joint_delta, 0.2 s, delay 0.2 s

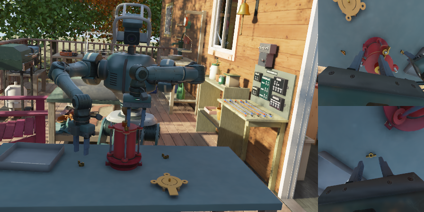R joints 94 9 -111 59 -76 75 -110, 569 -59 70, 0 0 -100, 39 92 0, 45. L joints 103 31 -97 81 -79 91 67, 529 156 202, 0 0 -100, 29 -96 0, 45. Torso joints 384. Base. Camera 1737 418 587, -96 -14 -24, -16 98 7

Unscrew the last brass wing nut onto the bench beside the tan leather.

R500499500499500501500500 L493445504433503503488501 B500500500
